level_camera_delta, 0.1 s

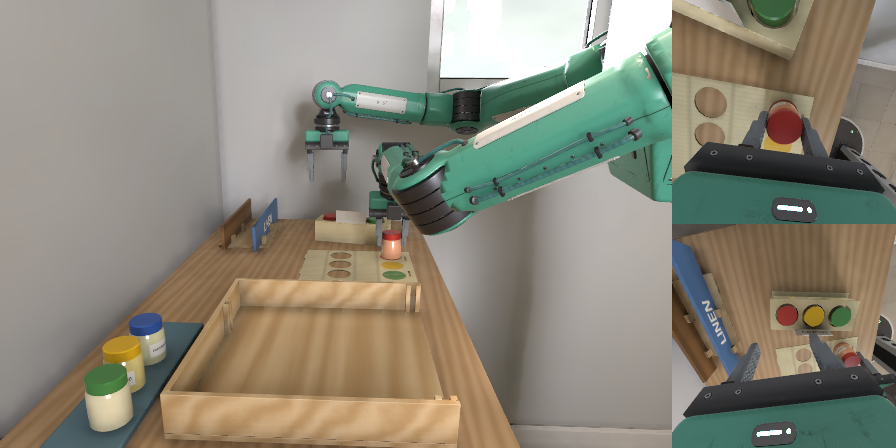R -21 216 1226, 1 100 0, 100 -1 -4, 73. L 136 344 1077, 2 98 21, 100 -1 -5, 47. Base. Camera 390, 0 27 96, 100 -1 0

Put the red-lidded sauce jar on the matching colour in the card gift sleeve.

R500500500 L500501500500500500528 B500500500
